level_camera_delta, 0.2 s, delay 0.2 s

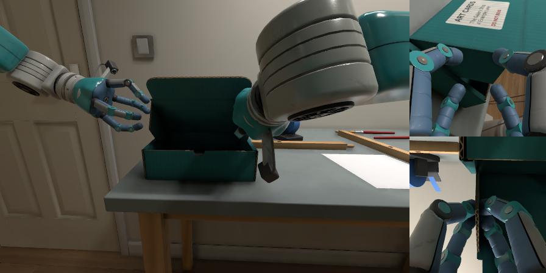R 89 69 337, 5 39 92, -71 -63 30, 1, tips 0 -7 122, 7 0 122, 0 7 122, -7 0 123. L -139 53 370, 93 36 1, 36 -93 -5, 44, tips 0 29 123, 29 0 123, 0 -29 123, -29 0 123. Base. Head 0 16. Camera 980, 0 28 96, 100 0 0

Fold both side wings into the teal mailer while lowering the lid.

R500500500500500499499t500525480i466497469m499464462r536498466 L519501505496517484501i500500500m500500500r500500500 B500500500
